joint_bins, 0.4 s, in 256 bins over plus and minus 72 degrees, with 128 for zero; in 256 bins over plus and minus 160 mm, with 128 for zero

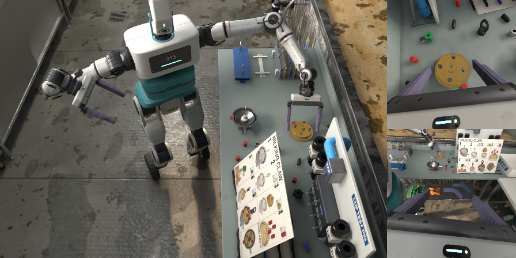R joints -32 75 77 119 -48 88 -22, 330 -308 307, 41 71 -58, 84 -54 -7, 128. L joints -60 117 32 72 -38 39 -50, 594 475 31, 50 -27 -82, -48 -88 -1, 125. Torso joints 334. Base. Camera 1321 -347 1327, -58 21 -79, 40 91 -5

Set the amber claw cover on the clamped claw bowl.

128 128 128 128 128 128 128 255 128 128 128 128 128 128 128 170 128 128 128 128
